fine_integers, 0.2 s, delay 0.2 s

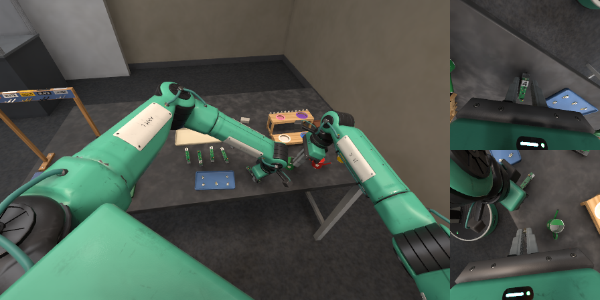R 698 59 142, -12 32 -94, 94 34 0, 8. L 641 178 28, 15 27 -95, -86 51 1, 26. Camera 127 42 725, 60 35 -72, 50 -86 0
69782,5903,14238,-16297,-23306,-2870,784,64139,17799,2847,-14226,24909,2334,2575

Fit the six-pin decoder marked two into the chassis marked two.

69784,5896,14237,-16296,-23307,-2868,29,63498,18769,6765,-15016,24346,1832,2575
